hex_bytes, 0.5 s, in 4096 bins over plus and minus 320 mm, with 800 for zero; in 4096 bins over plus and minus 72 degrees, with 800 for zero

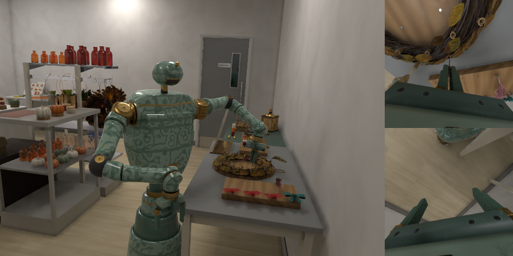R -67 654 1068, 0 100 0, 79 0 61, 110. L 402 565 1671, -18 97 -19, 73 0 -68, 6. Base. Camera 683, 1 22 98, 100 -4 0

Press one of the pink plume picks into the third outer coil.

8008008008008008000007FC7F181D8047FB800F59800800800
